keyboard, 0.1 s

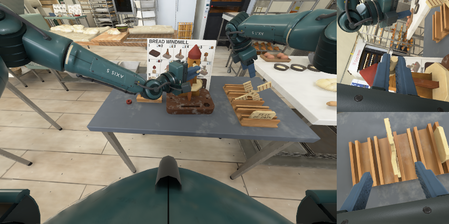R 375 243 504, 59 81 -3, -5 0 -100, 68. L 110 206 425, 80 -1 60, 2 100 0, 11. Base. Head 0 46. Camera 448, 0 72 69, 100 0 0

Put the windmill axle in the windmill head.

L> d1 r1 w2 x11
